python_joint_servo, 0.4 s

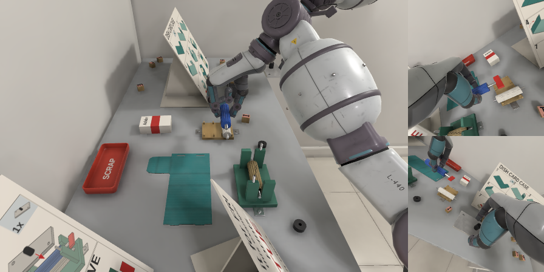R joints 94 62 -79 112 59 -55 35, 722 -242 152, 0 0 -100, 93 36 0, 32, tips 22 22 153, 22 92 154, 9 56 78. L joints 65 12 -37 98 2 -105 56, 795 55 131, -1 0 -100, -91 -42 1, 8, tips 21 -38 153, 23 -78 155, 9 -55 79. Torso joints 465. Camera 652 580 482, 28 -73 -63, -93 -36 -1
right.servo_j([1.646, 1.076, -1.378, 1.949, 1.022, -0.965, 0.610])
right.gripper.move(0.032)
right.move_thumb(0.022, 0.022, 0.153)
right.move_index(0.022, 0.092, 0.154)
right.move_middle(0.009, 0.056, 0.078)
left.servo_j([1.140, 0.209, -0.645, 1.706, 0.030, -1.827, 0.972])
left.gripper.move(0.008)
left.move_thumb(0.021, -0.038, 0.153)
left.move_index(0.023, -0.078, 0.155)
left.move_middle(0.009, -0.055, 0.079)
torso.move(0.465)

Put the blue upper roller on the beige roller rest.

right.servo_j([1.646, 1.076, -1.378, 1.951, 1.021, -0.966, 0.612])
right.gripper.move(0.017)
right.move_thumb(0.023, 0.043, 0.149)
right.move_index(0.025, 0.072, 0.151)
left.servo_j([1.244, 0.134, -0.753, 1.438, 0.058, -1.669, 1.065])
left.gripper.move(0.000)
left.move_thumb(0.023, -0.056, 0.148)
left.move_index(0.026, -0.061, 0.149)
